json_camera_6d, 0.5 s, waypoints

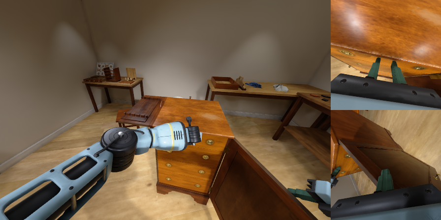R 490 319 424, -24 40 88, 67 72 -15, 0. L 153 164 694, 16 25 95, 98 11 -19, 31. Base. Head 13 30. Camera 1354, 0 -87 -50
{"right": {"position": [0.490, 0.319, 0.424], "rotation": [0.698, -0.559, 0.448, 0.674, 0.724, -0.146], "gripper": 0.000}, "left": {"position": [0.153, 0.164, 0.694], "rotation": [0.149, -0.962, 0.230, 0.976, 0.106, -0.188], "gripper": 0.031}, "base": [0.000, 0.000, 0.000], "head": [0.219, 0.520]}

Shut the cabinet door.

{"right": {"position": [0.443, 0.323, 0.417], "rotation": [0.717, -0.547, 0.432, 0.658, 0.737, -0.158], "gripper": 0.000}, "left": {"position": [0.064, 0.165, 0.643], "rotation": [0.170, -0.954, 0.247, 0.971, 0.120, -0.205], "gripper": 0.057}, "base": [0.000, 0.000, 0.000], "head": [0.218, 0.520]}
